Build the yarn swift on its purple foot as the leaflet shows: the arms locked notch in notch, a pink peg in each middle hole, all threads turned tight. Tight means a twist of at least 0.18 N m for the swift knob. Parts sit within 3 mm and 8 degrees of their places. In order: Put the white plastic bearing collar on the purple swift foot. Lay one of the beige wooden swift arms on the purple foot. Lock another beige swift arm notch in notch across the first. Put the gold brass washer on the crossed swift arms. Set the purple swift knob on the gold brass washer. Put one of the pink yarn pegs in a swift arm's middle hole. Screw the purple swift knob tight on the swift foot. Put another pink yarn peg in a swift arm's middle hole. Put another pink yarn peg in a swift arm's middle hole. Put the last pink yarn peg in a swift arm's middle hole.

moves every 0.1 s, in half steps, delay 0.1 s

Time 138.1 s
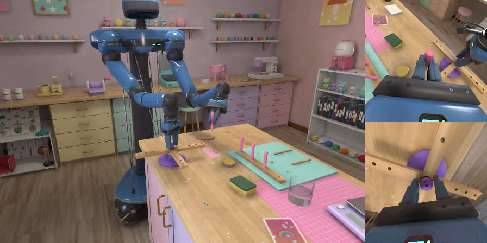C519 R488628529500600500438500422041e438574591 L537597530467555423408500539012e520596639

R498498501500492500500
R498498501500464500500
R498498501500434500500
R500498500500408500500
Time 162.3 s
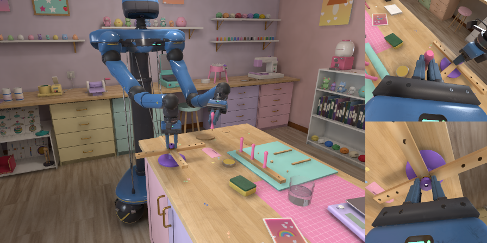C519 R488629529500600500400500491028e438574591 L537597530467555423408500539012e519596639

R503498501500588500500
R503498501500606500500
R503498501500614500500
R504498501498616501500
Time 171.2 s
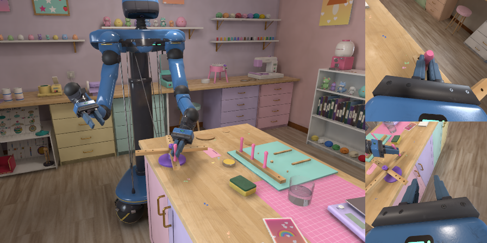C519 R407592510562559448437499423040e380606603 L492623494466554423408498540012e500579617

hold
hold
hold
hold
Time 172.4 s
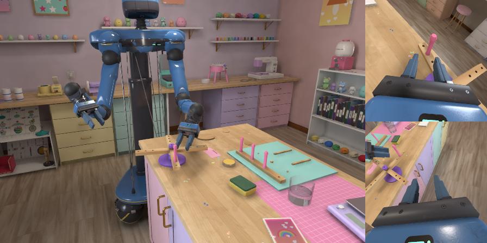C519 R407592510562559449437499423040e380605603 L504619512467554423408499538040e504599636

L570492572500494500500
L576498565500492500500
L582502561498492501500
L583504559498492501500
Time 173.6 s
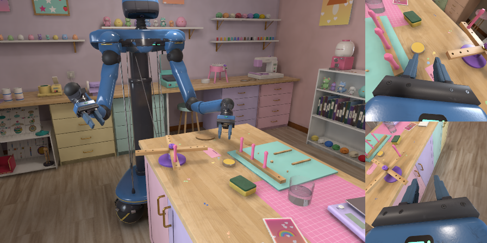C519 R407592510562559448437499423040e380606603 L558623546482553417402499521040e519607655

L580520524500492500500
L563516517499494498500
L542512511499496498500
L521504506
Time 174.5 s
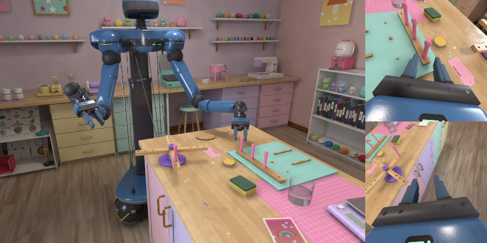C519 R407592510562559448437499423040e380606603 L579628551488553416401500515040e528603655

L499502492
L497508480502498499500
L498512467
L498516461
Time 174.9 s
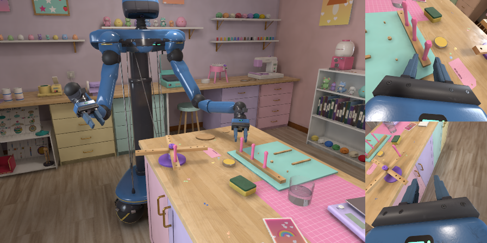C519 R407592510562559448437499423040e380606603 L578630547488554416401500514040e529601653

L497516465
L497512472
L497508480
L498504488
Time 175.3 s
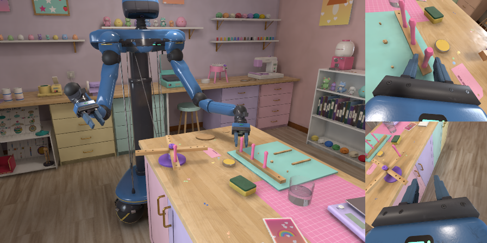C519 R407592510562559448437499423040e380606603 L578633540488554417401500514040e530597648

hold
hold
L500498500500500500460
hold
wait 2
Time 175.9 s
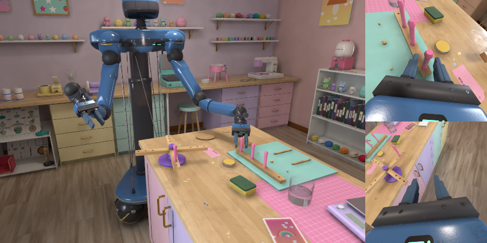C519 R407592510562559448437499423040e380606603 L577633540488554417401500514040e530597648

hold
hold
hold
hold
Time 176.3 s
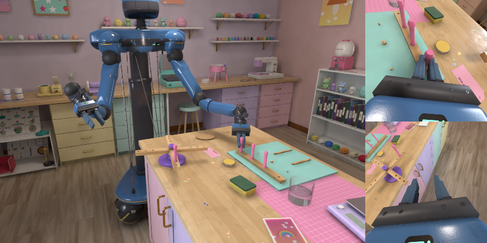C519 R407592510562559448437499423040e380606603 L577633540488554417401500514012e530597648

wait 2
L501492502
L501482502
L500472500
L497464499
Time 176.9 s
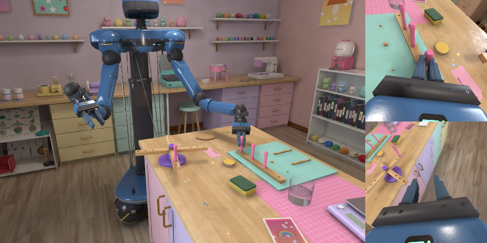C519 R407592510562559448437499423040e380606603 L577631540488554417401500514012e530597648

L489460499
L478460497500502500500
L458464493500506500500
L436470492500508500500
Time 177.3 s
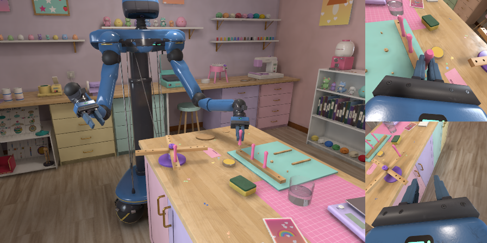C519 R407592510562559448437499423040e380606603 L572621539487554417401500516012e528598648

L417472490500508500500
L405474487500510500500
L401478487498512501500
L398482485498514501500
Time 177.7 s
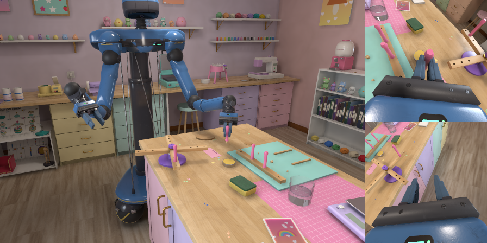C519 R407592510562559448437499423040e380606603 L552616537481554418403501523012e519603649

L398482485500514500500
L398482485501512502500
L398486485501512502500
L398486483500512500500
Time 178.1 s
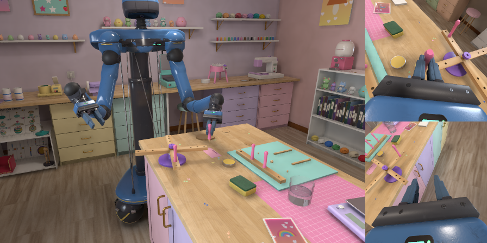C519 R407592510562559448437499423040e380606603 L529612534473554420405500532012e511606649

L398488483500512500500
L399488483498514501500
L399490483498514501500
L399490483501512502500
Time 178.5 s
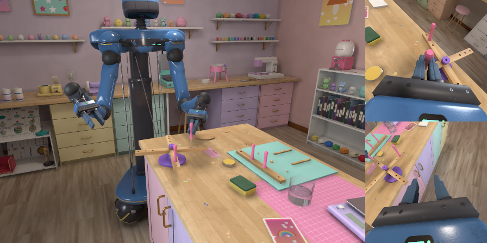C519 R407592510562559448437499423040e380606603 L506610530465553423409500541012e503607647

L399492481501512502500
L398494479500512500500
L400500478500512500500
L404504477500512500500
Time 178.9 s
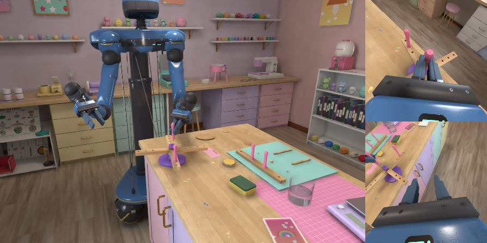C519 R407592510562559448437499423040e380606603 L483609526458554427413500549012e496606643

L416508475498510501500
L430512475498508501500
L454512482
L473508488500502500500
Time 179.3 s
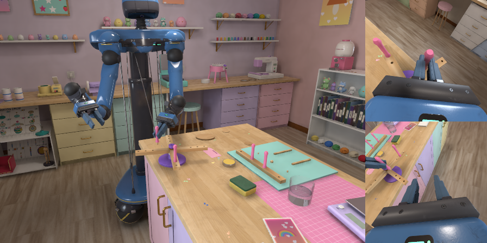C519 R407592510562559448437499423040e380606603 L468611521454553429416500554012e491603639

L488506496
L497502499
hold
hold
L486500503
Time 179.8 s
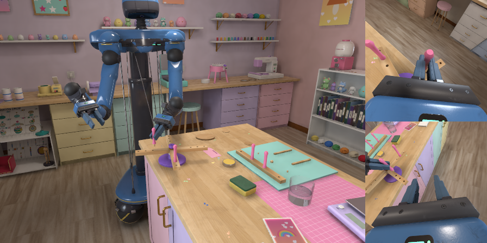C519 R407592510562559448437499423040e380606603 L466612521454553429416500555012e490603639

L472500503
L460506505502500499500
L453512505
L463518504
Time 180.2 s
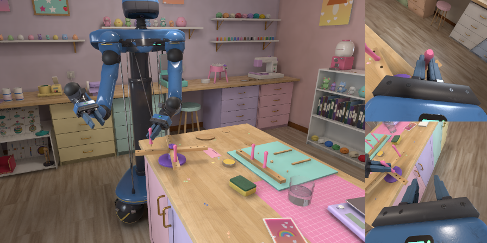C519 R407592510562559448437499423040e380606603 L459613521454554430416500555012e487604640

L480522503
L492522503
L498520501
L500514500
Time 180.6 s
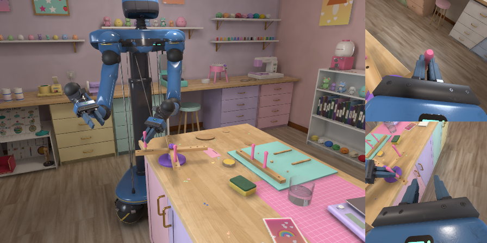C519 R407592510562559448437499423040e380606603 L455618522454554430416500555012e486604641

L500510500
hold
hold
hold
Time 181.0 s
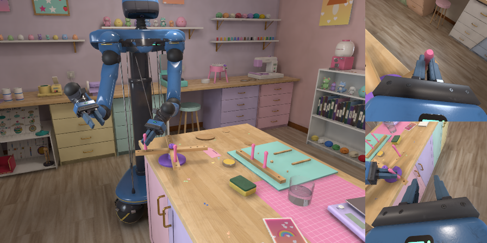C519 R407592510562559448437499423040e380606603 L455620522454554430416500555012e486605641

L501504502
L501510502
L501512502
L500510500500500500528
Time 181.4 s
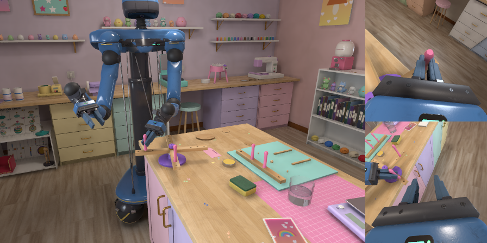C519 R407592510562559448437499423040e380606603 L455621522453554430416500555012e486605641

L500506500
hold
hold
hold
hold
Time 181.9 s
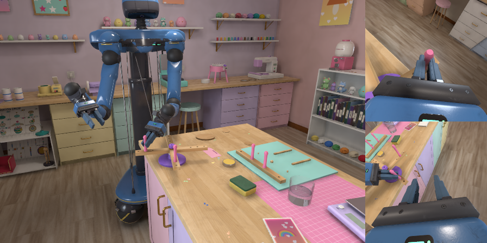C519 R407592510562559448437499423040e380606603 L455623522454554430416500555018e486605642

hold
hold
L503498503
L514496516
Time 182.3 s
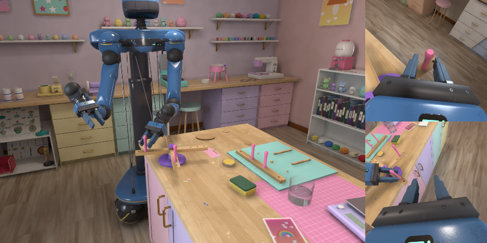C519 R407592510562559449437499423040e380606603 L455623522454554430416500555040e486605642

L529492530
L554488548
L576486563
L590488569500496500500
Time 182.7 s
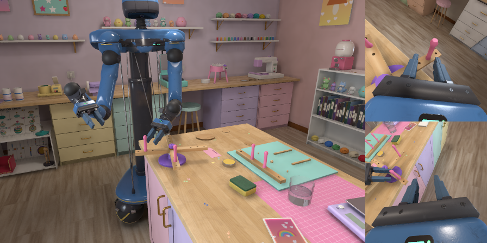C519 R407592510562559449437499423040e380606603 L464621530454554430416500555040e489608647

L600490568502490499500
L606492566502486499500
L609494563500482500500
L612496560500478500500
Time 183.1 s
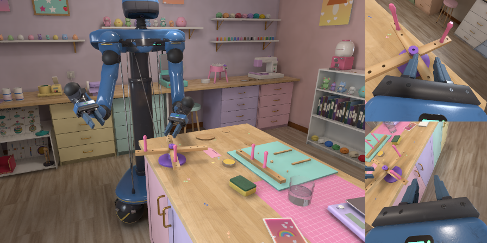C519 R407592510562559449437499423040e380606603 L490618546461554425411500546040e496615663

L616496558500474500500
L618498556500474500500
L617500554500474500500
L619500553500474500500
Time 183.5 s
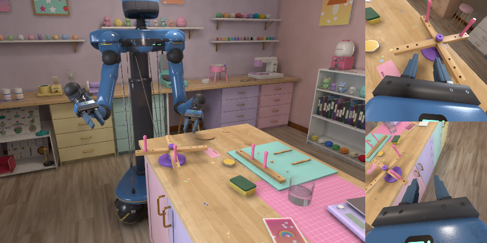C519 R407592510562559449437499423040e380606603 L513618557474554420405499530040e498617670

L619500555500474500500
L619502555500474500500
L619502553499474498500
L621502553501472497500
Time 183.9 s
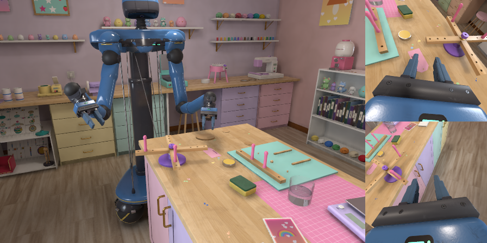C519 R407592510562559449437499423040e380606603 L540618569490554416401499511040e501618676

L623502552502472499500
L623502552500474500500
L623502552500474500500
L621504553500472500500
